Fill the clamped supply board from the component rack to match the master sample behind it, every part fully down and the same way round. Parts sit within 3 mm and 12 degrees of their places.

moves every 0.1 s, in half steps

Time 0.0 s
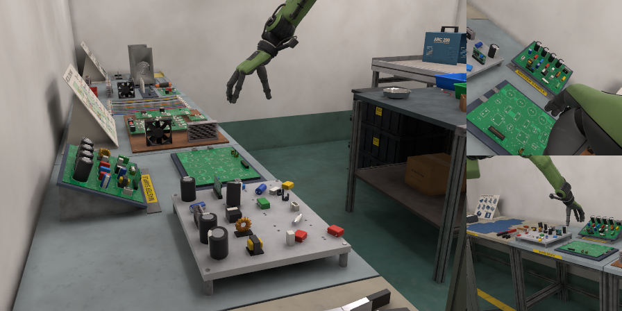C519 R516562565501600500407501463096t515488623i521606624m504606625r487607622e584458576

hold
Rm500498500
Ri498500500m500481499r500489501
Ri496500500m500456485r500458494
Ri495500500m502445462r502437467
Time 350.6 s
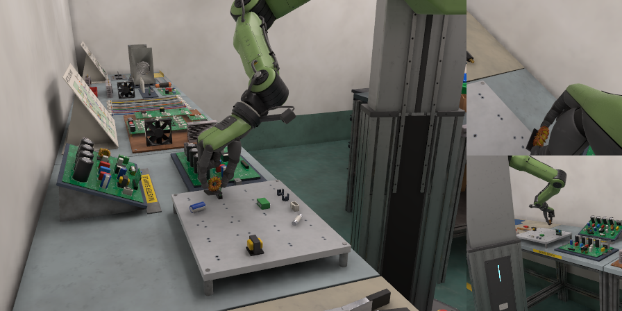C519 R491582451483598497415484449016t516526624i516567625m507545563r490543556e515502530

B500500489
B500500475
R499500503500500500500 B500500461
B500500448
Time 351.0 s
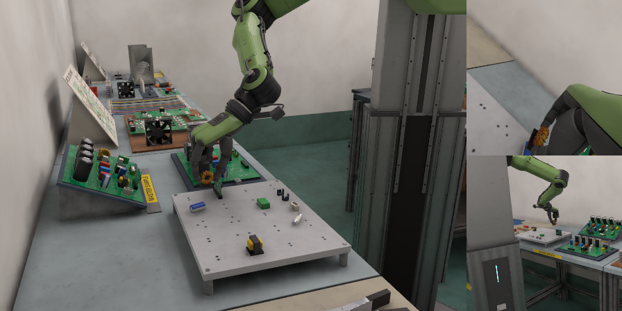C519 R486583463483598498412484456016t516526624i516567625m507545563r490543556e516502537

R498498504 B500500438
R500498503 B500500431
B500500425
B500500422
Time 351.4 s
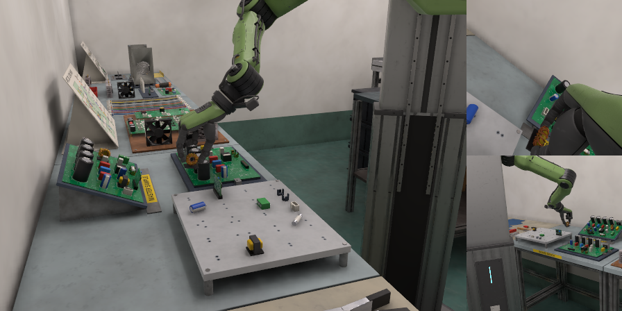C519 R476583494483598502405484475016t516526624i516567625m507545563r490543556e520501559

B500500420
B500500423
B500500427
B500500435
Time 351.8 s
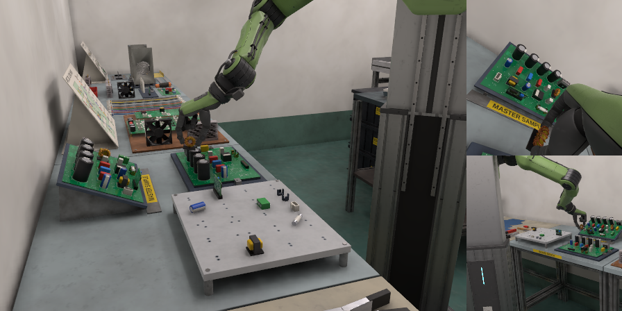C519 R472583529483598505401484497015t516526624i516567625m507545563r490543556e530501584

B500500443
B500500454
B500500466
B500500479
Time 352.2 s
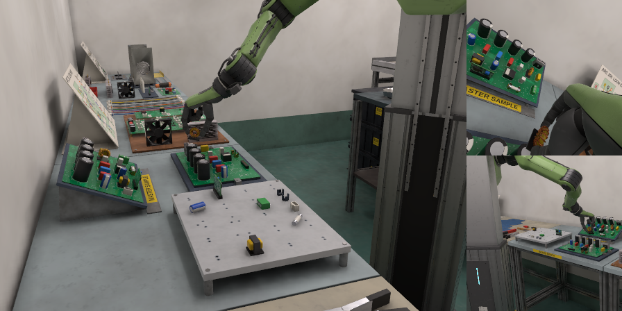C519 R474582549484598507402484509015t516526624i516567625m507545563r490543556e539501597

R500500496
hold
hold
hold
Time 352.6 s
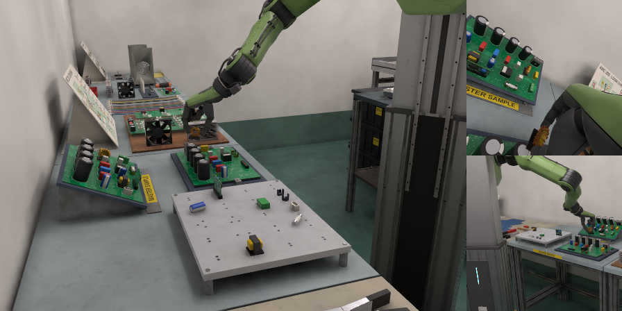C519 R474583549484598508402484510015t516526624i516567625m507545563r490543556e540502598

hold
R512502515505502498500
R525506532510504497500
R537514551515504493500
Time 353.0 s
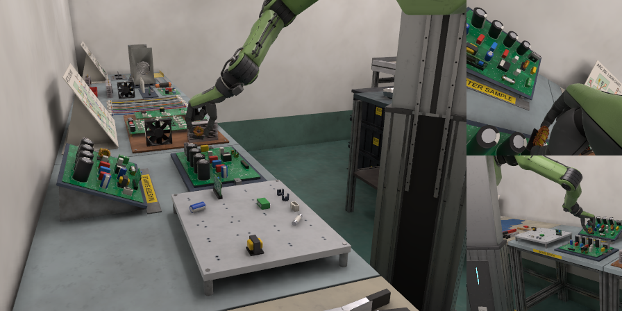C519 R477583554486598512402485511015t516526624i516567625m507545563r490543556e540500599

R543524564520504492500
R534536572519504490500
R519542571514502490500
R504538559507496492500
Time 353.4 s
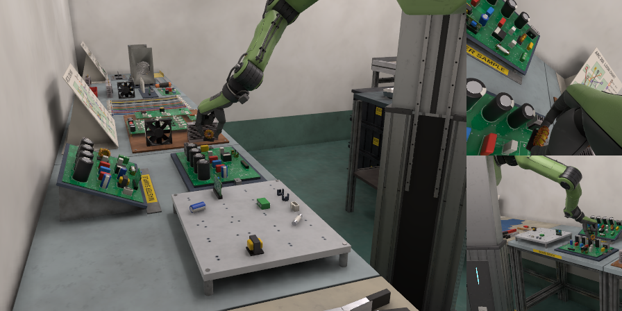C519 R483591569493597524401490511015t516526624i516567625m507545563r490543556e543499602

R492524546500490494500
R486512533496486494500
R487504523494484494500
R490498516492484493500
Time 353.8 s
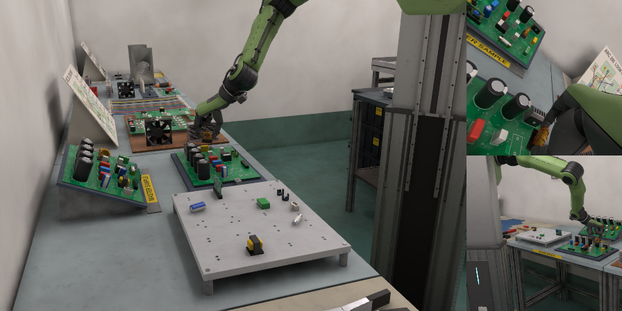C519 R481593575494598520400494500015t516526624i516567625m507545563r490543556e541494604

R492496510492484493500
R496498505491482490500
R499500504490482488500
R501504503490482488500
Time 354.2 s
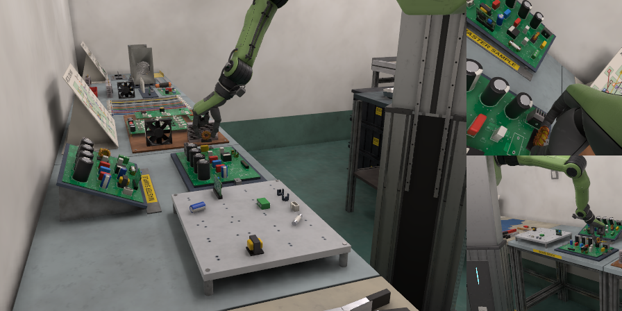C519 R480593576500599513401501488015t516526624i516567625m507545563r490543556e536486603

R502506501489484490500
R503512499490484492500
R503516499489484494500
R501520496490486499500
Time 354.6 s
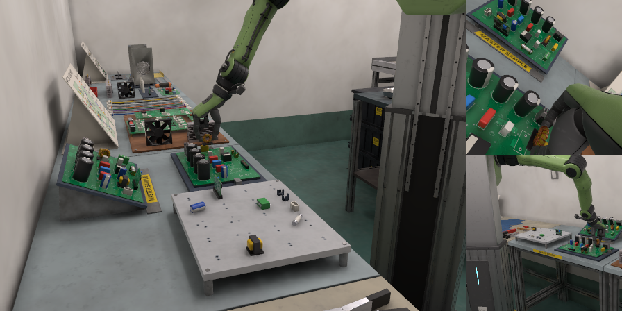C519 R480596576504600505403505476015t516526624i516567625m507545563r490543556e537486603

R500522494490488503500
R500522494492492504500
R500516494
R500508494499498504500
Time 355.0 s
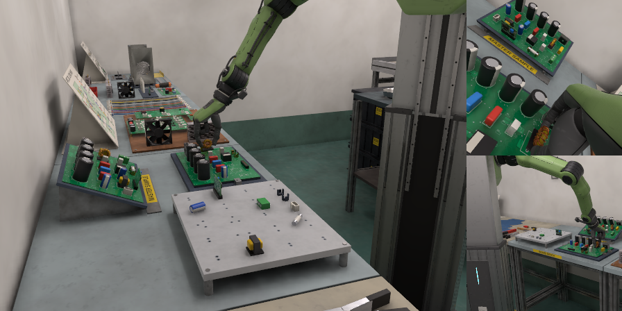C519 R481600574502600501404502471015t516526624i516567625m507545563r490543556e542493604

R499502496499500502500
hold
hold
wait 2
R500502500
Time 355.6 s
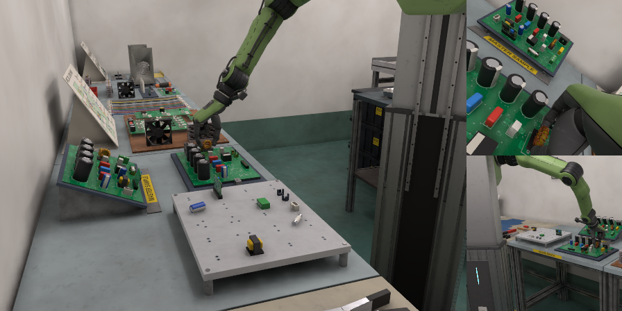C519 R480600574501600501404501471015t516526624i516567625m507545563r490543556e542494604

R499506502
R499508502499500502500
R500508500
R500506500499500502500
